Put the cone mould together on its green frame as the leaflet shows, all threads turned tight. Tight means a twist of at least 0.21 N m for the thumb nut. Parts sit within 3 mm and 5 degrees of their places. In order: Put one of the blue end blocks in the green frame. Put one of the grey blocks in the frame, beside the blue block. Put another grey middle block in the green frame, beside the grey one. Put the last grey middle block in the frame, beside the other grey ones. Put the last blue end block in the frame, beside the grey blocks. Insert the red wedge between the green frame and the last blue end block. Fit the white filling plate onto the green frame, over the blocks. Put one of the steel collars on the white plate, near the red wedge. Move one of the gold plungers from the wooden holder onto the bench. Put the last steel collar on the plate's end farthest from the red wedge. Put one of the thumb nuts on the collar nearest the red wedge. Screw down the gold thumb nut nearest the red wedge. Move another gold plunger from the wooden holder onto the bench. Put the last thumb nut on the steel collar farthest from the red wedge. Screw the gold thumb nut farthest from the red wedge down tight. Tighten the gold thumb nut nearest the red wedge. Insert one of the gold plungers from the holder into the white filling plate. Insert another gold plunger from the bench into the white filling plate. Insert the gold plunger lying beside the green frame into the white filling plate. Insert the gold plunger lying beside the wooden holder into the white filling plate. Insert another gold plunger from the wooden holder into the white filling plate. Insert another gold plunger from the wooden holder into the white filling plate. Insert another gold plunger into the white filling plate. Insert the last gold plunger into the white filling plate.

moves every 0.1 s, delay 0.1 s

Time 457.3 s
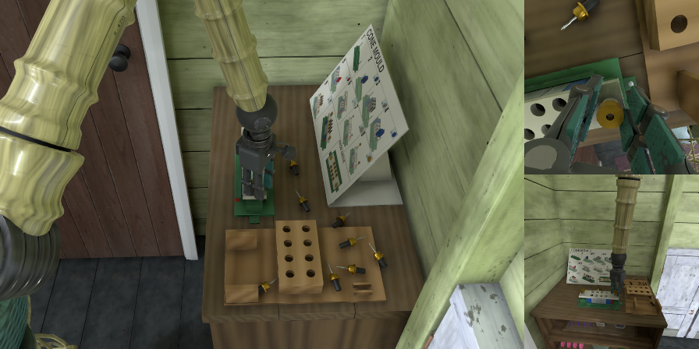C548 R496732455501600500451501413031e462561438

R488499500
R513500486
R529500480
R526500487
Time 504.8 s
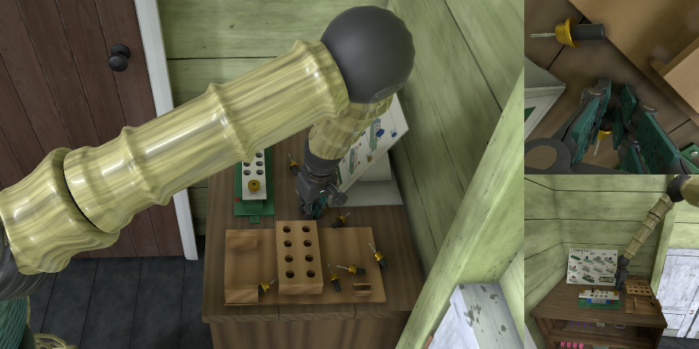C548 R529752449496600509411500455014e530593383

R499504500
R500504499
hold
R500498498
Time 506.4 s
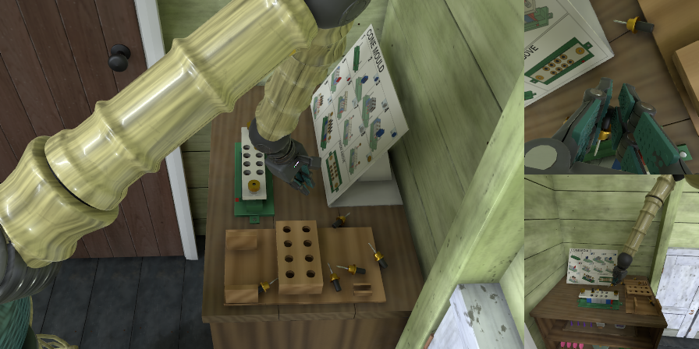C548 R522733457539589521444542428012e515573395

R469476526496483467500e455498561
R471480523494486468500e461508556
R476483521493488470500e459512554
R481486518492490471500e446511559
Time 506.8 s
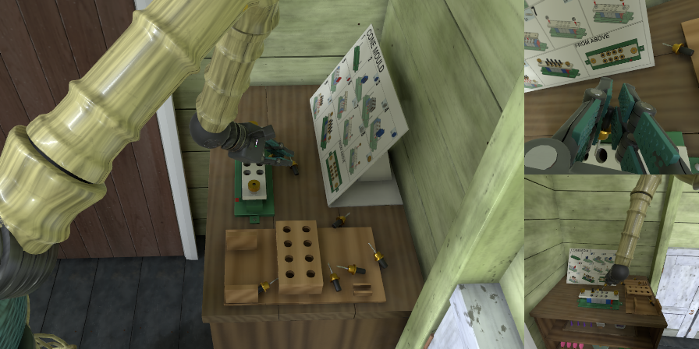C548 R510722468571565528485552416012e499572417

R483489518491491472500e433515562
R479489519489493471500e430518558
R476488519488495469500e428525555
R476490518487496468500e427533551
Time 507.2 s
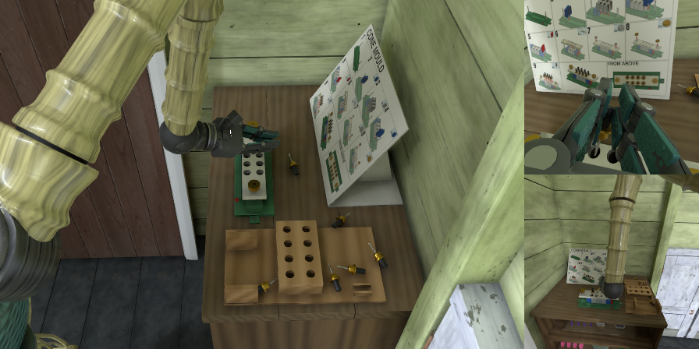C548 R503717476588536531516539409012e474577442

R481497516486498467500e429543547
R485504514486501467500e434554541
R488512510489502472500e452555531
R491520504492502481500e471552521
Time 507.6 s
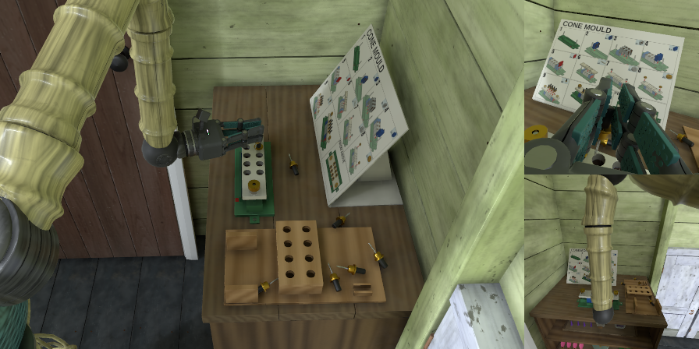C548 R495716483596499529529509405012e446594461

R496524501495501490500e488539512
R499522500498501497500
R499519499
R500517499
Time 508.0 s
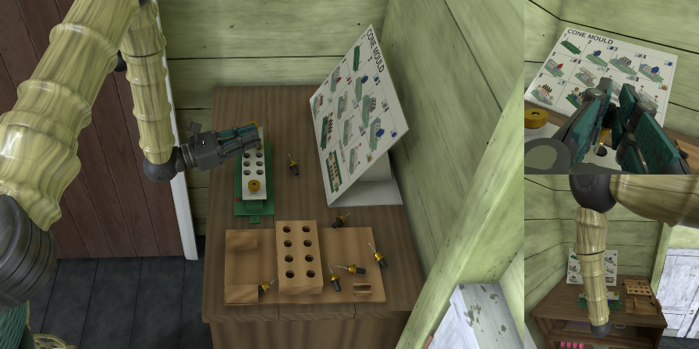C548 R493722484595485528528500404012e438611468

hold
R502516499
hold
R503515500
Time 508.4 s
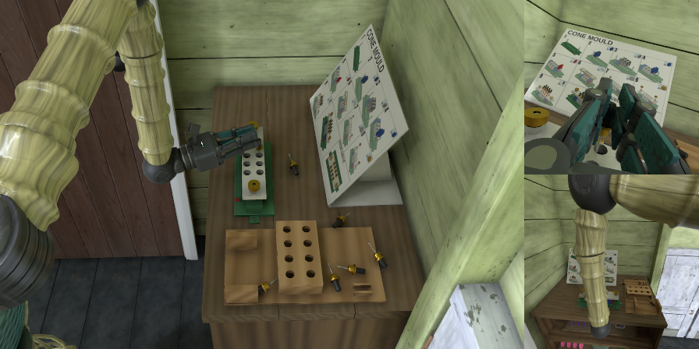C548 R493722484595485528528501404012e437612468

R504512500
R505510500498500503500
R505508499
R506508499
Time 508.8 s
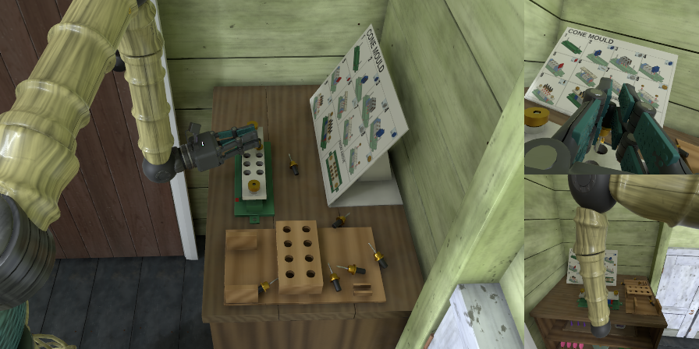C548 R493722484595486528529500404012e437611468

R506510499
R504509500
R500504500
R498503500
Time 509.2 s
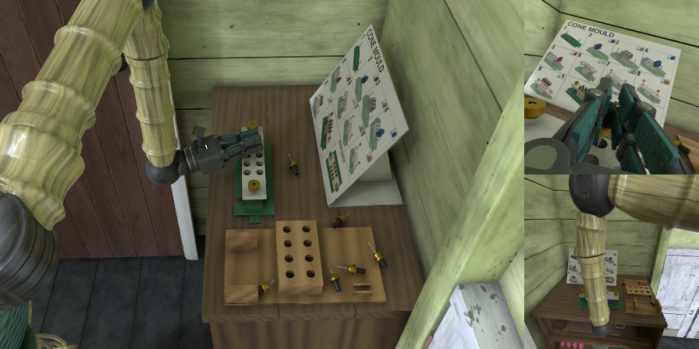C548 R495726483595488528528500404011e438612468

R498504500
R500506500
R500506500
R500505500e505506500
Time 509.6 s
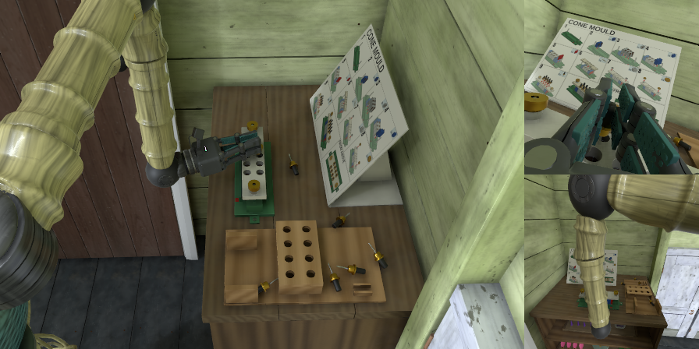C548 R494728483595488528528500404011e438614468

R499504499e505506500
R500505499e501506501
R500506500
R499500500500500500500
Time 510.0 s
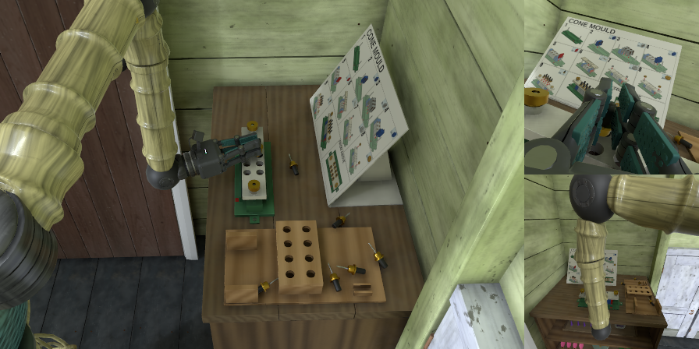C548 R494729483595487528528500404011e439616469

R500500500
hold
hold
hold
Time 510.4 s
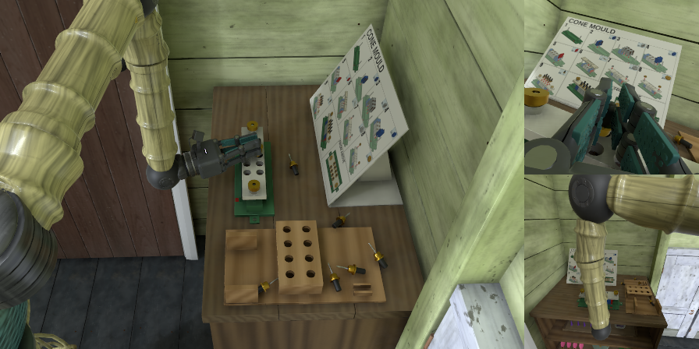C548 R494729483595488528528500404011e438616469

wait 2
R500501500
R500503500
R500505500
R500507500500500501500
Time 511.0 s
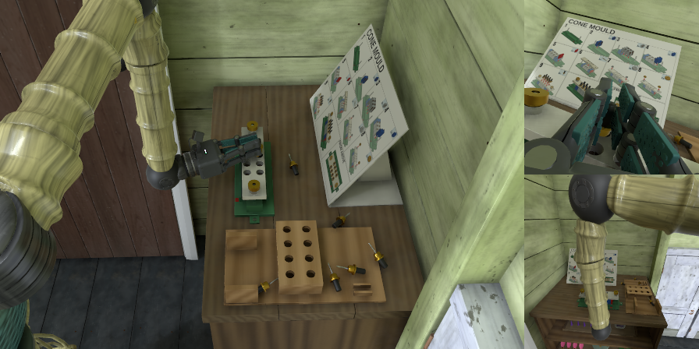C548 R494729483595487528528500404011e438617469

R500500500500500501500
hold
hold
hold
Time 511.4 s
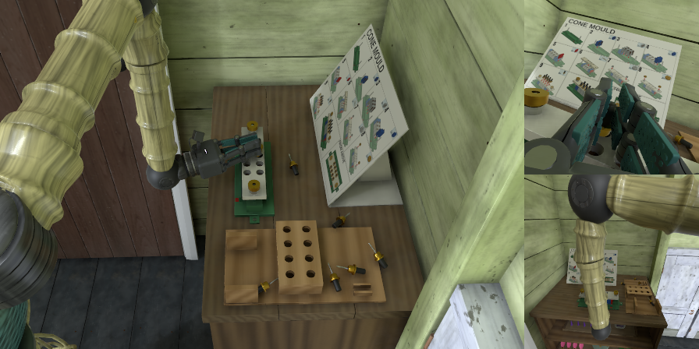C548 R494729483595488528528500404011e438616469

hold
hold
R501500500
R502500500
R502501500
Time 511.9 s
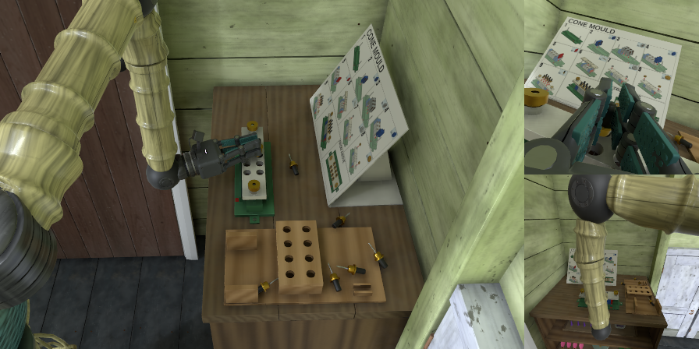C548 R494729483595488528528500404011e438616469

R501502500
R500503500
R500504500
R500505499
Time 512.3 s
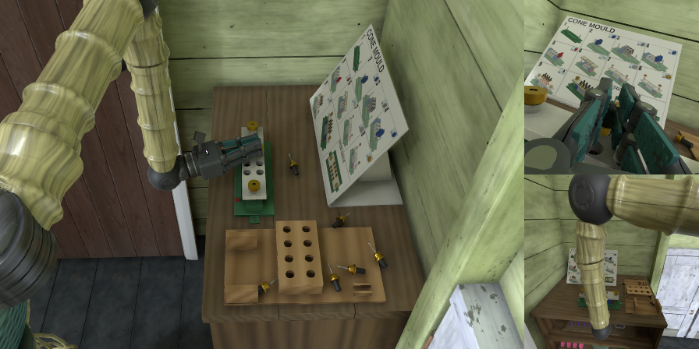C548 R495730483595487528528500404011e438617469

R499505499
R499504500
R499503500
hold
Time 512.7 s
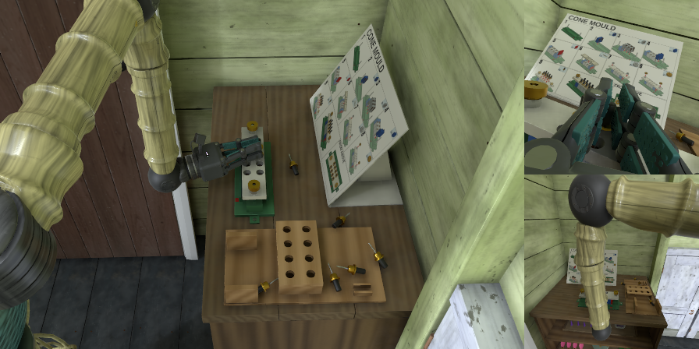C548 R495731483595488528528500404011e438619469

hold
R500500500500500500500
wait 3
R500500500500500500510
R500500500500500500507
hold
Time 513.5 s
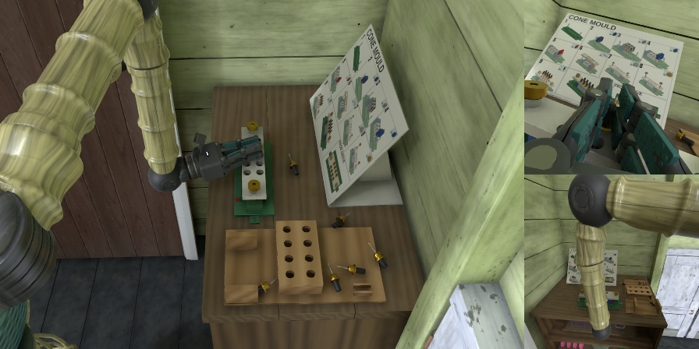C548 R495731483595488528528499404014e438619469

hold
R497500499
R489499497
R483496494501500502500
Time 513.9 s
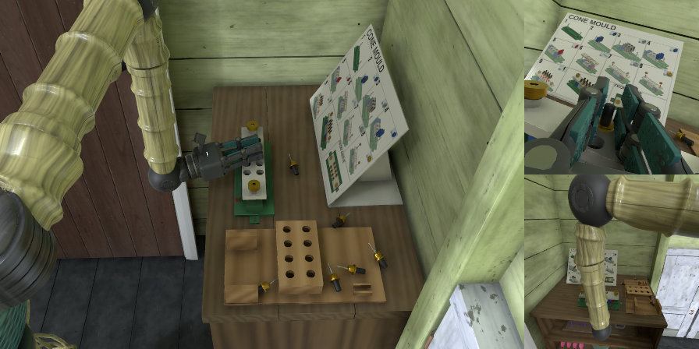C548 R495731483595488528528499404019e438619469

R484489493503500507500
R492482494505499514500e515459490
R506476495508499524500e538437478
R518473496512500532500e551421465
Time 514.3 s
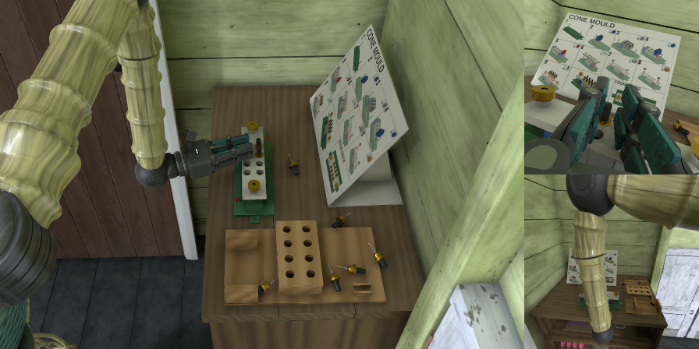C548 R489727481596497529529506404019e438609467

R527476498515502537500e537418460
R530483500515505538500e524426459
R527490503513507534500e539444456
R524497504512509531500
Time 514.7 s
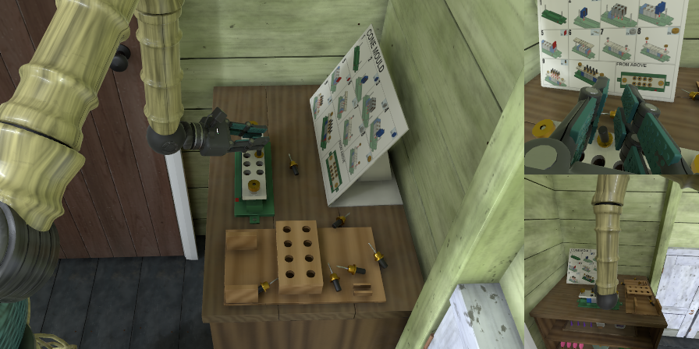C548 R499718480587538530515539409019e453577452

R526503506511511531500
R526507508510514533500
R522510510509517534500
R519514512508520535500e556505456
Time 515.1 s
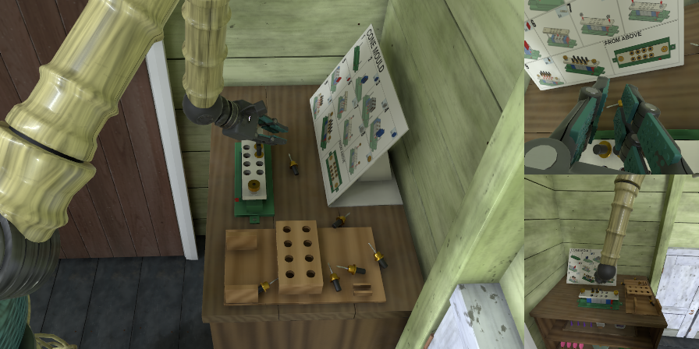C548 R510719482567569527478553418019e480566430

R517518514506522534500e550516464
R514518514504521529500e550527467
R510517513502520525500e548533470
R508517513500520524500e547541472
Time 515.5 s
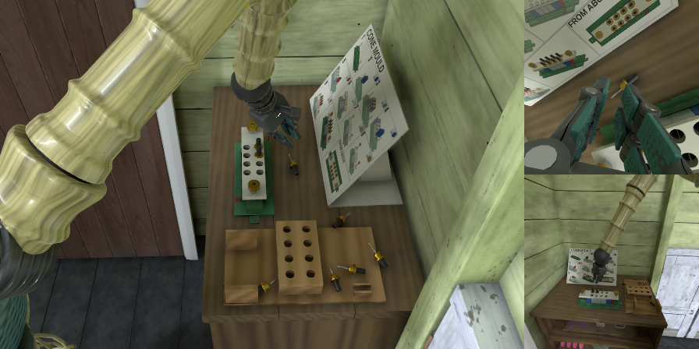C548 R516726488535592520433539437019e502571414

R506519515498522525500e546551473
R505520514497522524500
R503516510497517518500e521538492
R501511506497511511500e509522499
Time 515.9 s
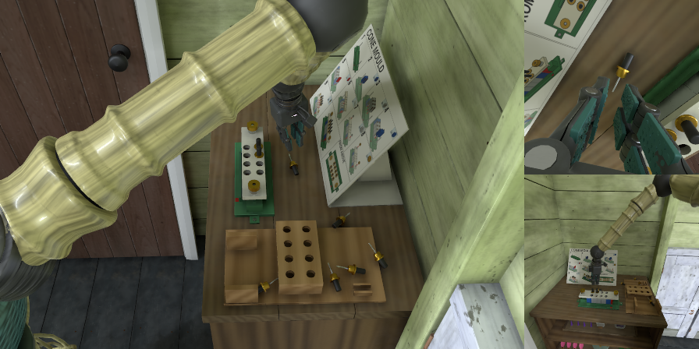C548 R519734494506599512407510463019e520591403

R498504503498505505500e504511500
Re502505499
hold
hold
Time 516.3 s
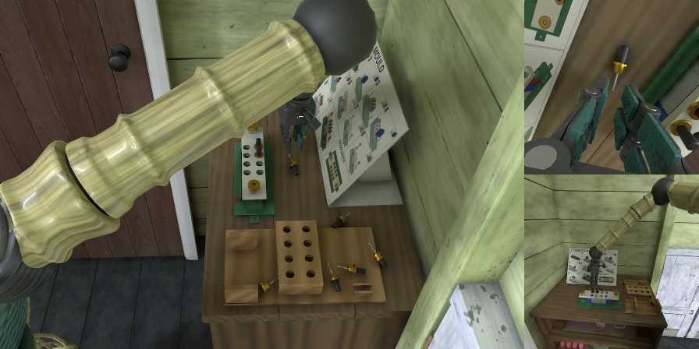C548 R520736496496599510404499473019e522597403

R502504493500500500507
R504507485500499500500
R507510472500498499500
R510513463501498499500
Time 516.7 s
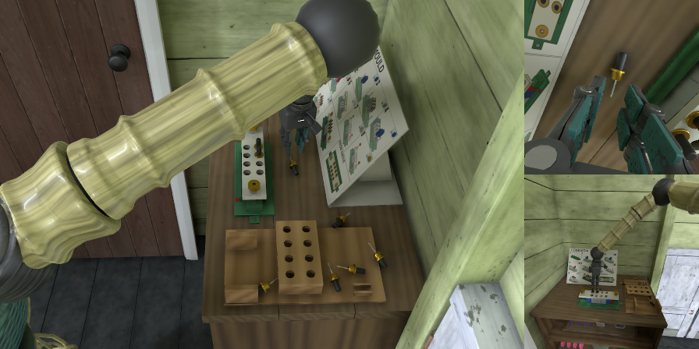C548 R521738493496599509404499472026e523597401

R509517467e512504480
R506518479500499500500
R501520491
R499521499
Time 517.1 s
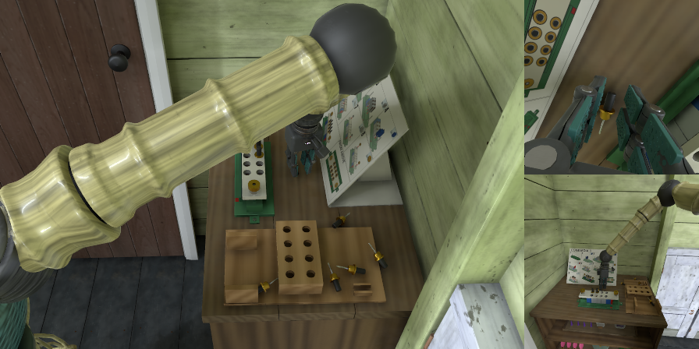C548 R524745480497599510405500470026e528599394

R498516502
R499509501
R499504500
hold
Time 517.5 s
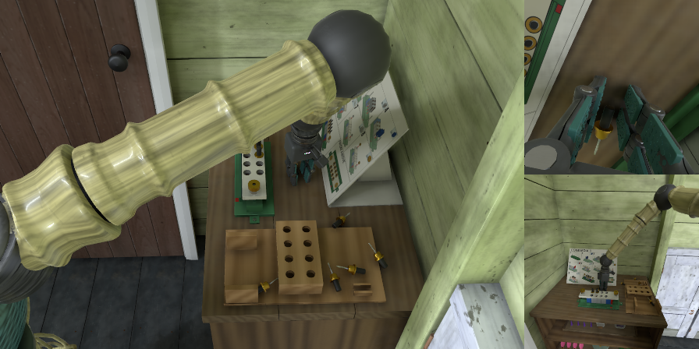C548 R524752480497599510405500470026e527603397

hold
R500500500500500500482
hold
hold
hold
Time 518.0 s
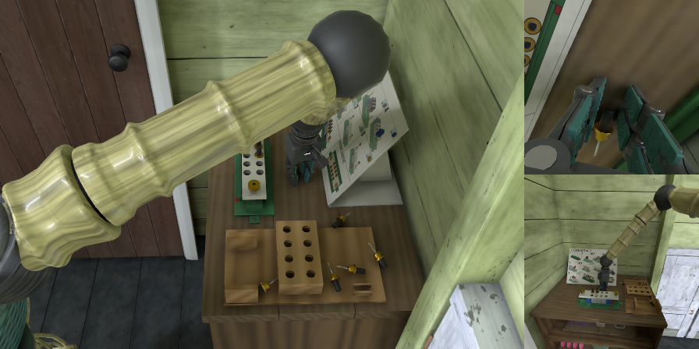C548 R524752480497599510405500470026e527603398

hold
hold
hold
hold
